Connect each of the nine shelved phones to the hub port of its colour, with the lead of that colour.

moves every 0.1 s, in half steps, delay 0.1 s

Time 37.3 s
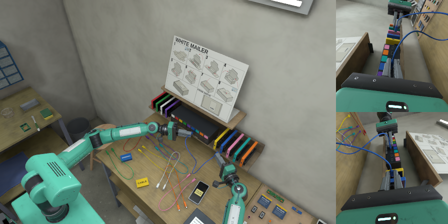C544 R559749428467500594500400500011e539766293 L529751464597499474501600500008e384770474

L494492503
hold
hold
L500494506
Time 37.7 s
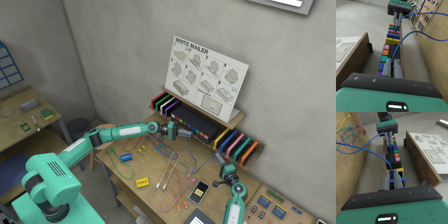C544 R559749429467500594500400500011e539766293 L529751464597501474499600500008e384769474

L505498509
L512498516
L516498523
L512498519
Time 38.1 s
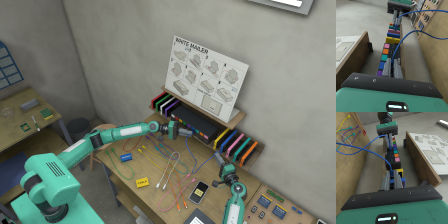C544 R558749429467500594499400500011e539766294 L530751465596500473500600500008e386770473

Le510492499
L511498514501492499500
L508498512
hold
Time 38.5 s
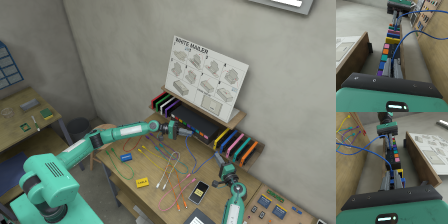C544 R558749429467500594499400500011e539766294 L530751465596501473499600500008e387770473

hold
hold
hold
R507498502
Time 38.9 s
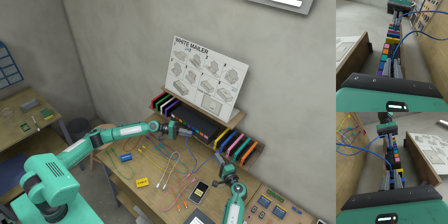C544 R558749429467500594499400500011e539766294 L530751465596501473499600500008e386770473

R516496502501498501500
R516494502
R514494503500500500500
R511494506
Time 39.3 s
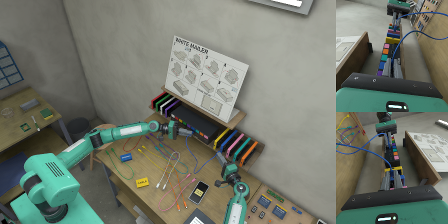C544 R561748429466499594500400499011e539766296 L530751465596501473499600500008e386770473

R508498509
R503500509
R497500506
R496500507
